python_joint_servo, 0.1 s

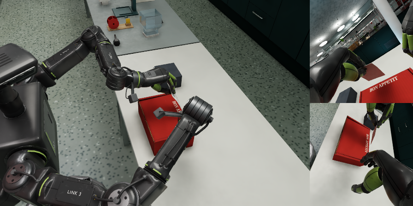R joints 106 39 -81 72 113 -88 -33, 533 -188 172, -6 -12 -99, 32 94 -14, 71, tips 15 4 125, 21 89 125, 4 90 125, -12 90 122, -27 92 108. L joints 112 19 -91 106 38 -88 89, 558 -2 220, 59 2 -81, -81 0 -59, 0, tips 15 -42 124, 24 -51 126, 6 -54 124, -10 -43 56, -22 -41 51. Torso joints 239. Base. Camera 269 -680 866, 23 68 -70, 95 -31 1
right.servo_j([1.844, 0.682, -1.409, 1.251, 1.976, -1.536, -0.576])
right.gripper.move(0.071)
right.move_thumb(0.015, 0.004, 0.125)
right.move_index(0.021, 0.089, 0.125)
right.move_middle(0.004, 0.090, 0.125)
right.move_ring(-0.012, 0.090, 0.122)
right.move_little(-0.027, 0.092, 0.108)
left.servo_j([1.955, 0.328, -1.594, 1.858, 0.671, -1.538, 1.553])
left.gripper.move(0.000)
left.move_thumb(0.015, -0.042, 0.124)
left.move_index(0.024, -0.051, 0.126)
left.move_middle(0.006, -0.054, 0.124)
left.move_ring(-0.010, -0.043, 0.056)
left.move_little(-0.022, -0.041, 0.051)
torso.move(0.239)
base.move(0.000, 0.000, 0.000)

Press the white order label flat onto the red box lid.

right.servo_j([1.828, 0.637, -1.410, 1.241, 1.960, -1.510, -0.553])
right.move_ring(-0.012, 0.091, 0.122)
right.move_little(-0.028, 0.092, 0.109)
left.servo_j([1.917, 0.323, -1.601, 1.893, 0.638, -1.588, 1.633])
left.move_thumb(0.017, -0.056, 0.119)
left.move_index(0.021, -0.043, 0.123)
left.move_middle(0.006, -0.048, 0.122)
left.move_little(-0.021, -0.041, 0.052)
